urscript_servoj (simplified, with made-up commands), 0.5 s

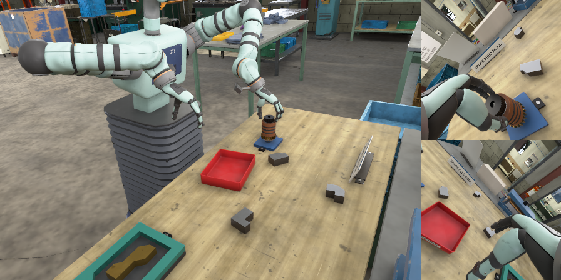R joints 101 103 -84 133 -125 71 -140, 450 -307 227, 0 0 -100, 100 0 0, 81, tips 13 -10 103, 18 89 104, 3 90 105. L joints 121 34 -117 99 87 -66 129, 551 39 113, -1 0 -100, -99 -17 1, 46, tips 13 -10 104, 18 -69 105, 3 -69 105. Torso joints 213. Base. Camera 970 -908 594, -52 71 -48, 82 56 -6
right: servoj([1.7601, 1.8058, -1.4714, 2.3165, -2.1806, 1.2416, -2.4444])
right: rq_move(0)
right: set_thumb([0.013, -0.010, 0.103])
right: set_index([0.018, 0.089, 0.104])
right: set_middle([0.003, 0.090, 0.105])
left: servoj([2.1167, 0.5981, -2.0484, 1.7355, 1.5132, -1.1461, 2.2530])
left: rq_move(108)
left: set_thumb([0.013, -0.010, 0.104])
left: set_index([0.018, -0.069, 0.105])
left: set_middle([0.003, -0.069, 0.105])
set_torso([0.213])
set_base([0.000, 0.000, 0.0000])

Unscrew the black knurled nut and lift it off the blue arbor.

right: servoj([1.7632, 1.8090, -1.4693, 2.3166, -2.1770, 1.2443, -2.4490])
left: servoj([1.9903, 0.8247, -1.9851, 1.7087, 1.5813, -0.4872, 0.7859])
left: rq_move(107)
left: set_thumb([0.014, -0.009, 0.104])
set_torso([0.211])
set_base([0.000, 0.000, 0.0001])
